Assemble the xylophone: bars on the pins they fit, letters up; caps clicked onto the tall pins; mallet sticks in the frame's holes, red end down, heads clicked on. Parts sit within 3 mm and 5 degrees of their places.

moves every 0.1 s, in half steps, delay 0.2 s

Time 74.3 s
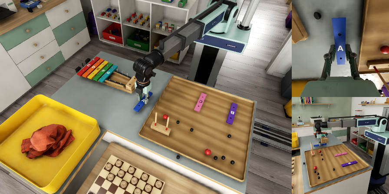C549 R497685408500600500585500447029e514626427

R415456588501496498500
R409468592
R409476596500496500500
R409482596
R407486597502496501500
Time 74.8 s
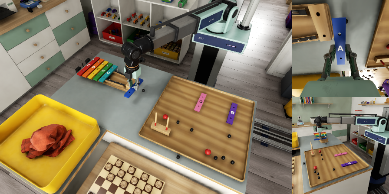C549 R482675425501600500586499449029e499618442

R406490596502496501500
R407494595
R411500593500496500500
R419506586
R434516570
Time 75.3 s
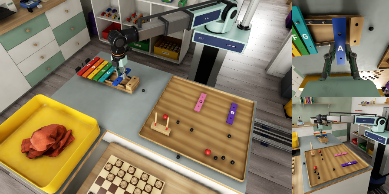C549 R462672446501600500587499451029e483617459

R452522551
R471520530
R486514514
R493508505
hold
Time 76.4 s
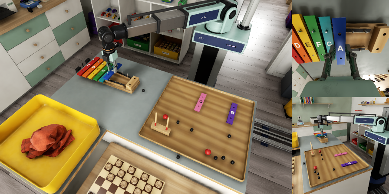C549 R452676456500600500588500452029e474620467

R500522500
R500526500
R500528500
R500526500
R500520500
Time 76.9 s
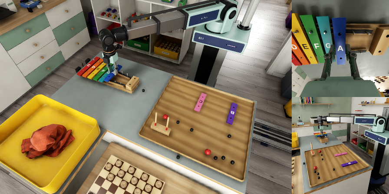C549 R452681456500600500588500453029e474624467

hold
hold
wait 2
R500500500500500500510
hold
hold
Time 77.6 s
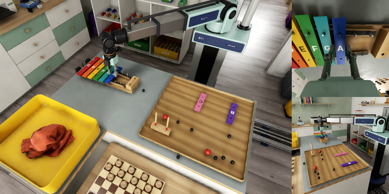C549 R452683456500600500588500453029e474626467

hold
hold
hold
R500484500
R507470498
R534460486
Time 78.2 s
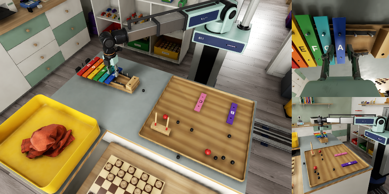C549 R452682456500600500588500453039e474626467

R570460474500500500503
R605468458
R627476453
R636484447
R640490445
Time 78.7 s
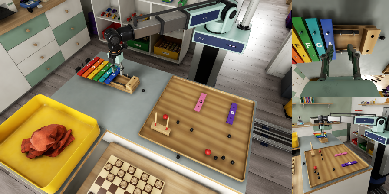C549 R466676450500600500588500453042e487620463

R642492444
R643494445
R643496445
R643496445
R643498445
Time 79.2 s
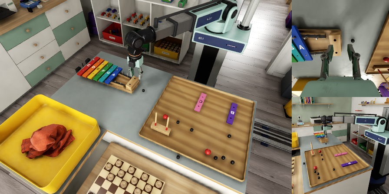C549 R497674438500600500588500453042e513618455

R642498444
R643498445500502500500
R642500444
R643500445
R643500445
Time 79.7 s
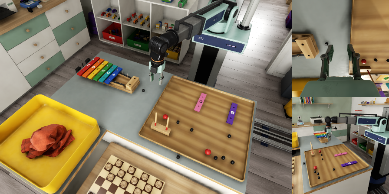C549 R525674426499600501588501452042e539618446

R643500445
R643502445
R642502444
R642502444
R642502444
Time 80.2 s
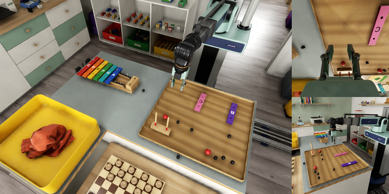C549 R554674415499600501588501452042e564618437

R643504445
R642506447
R643506445
R642508444498502499500
R642508444
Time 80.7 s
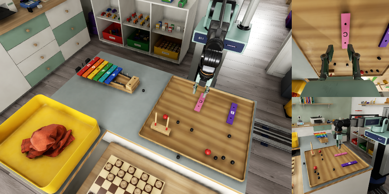C549 R579675405499600501588501452042e587619428

R642512444
R640514445
R629520450
R614524456
R585526468
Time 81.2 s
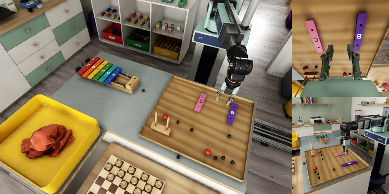C549 R610678392499600500587501451042e610621418

R556524478
R529516490
hold
hold
hold
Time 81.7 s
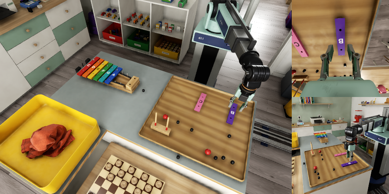C549 R619681389499600500587501451042e620624414

hold
R500518500
R500536500
R500552500
R500556500
R500548500
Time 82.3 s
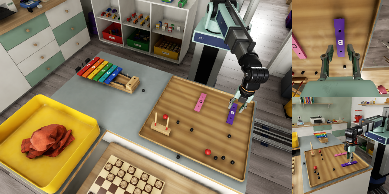C549 R619687389500600500587500451042e620628414

R500536500
R500520500
hold
hold
hold
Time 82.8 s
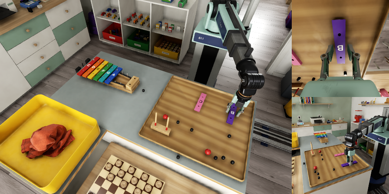C549 R619693389500600500587500451042e620634414

R500500500500500500460
R500500500500500500460
R500500500500500500460
R500500500500500500467
hold
hold
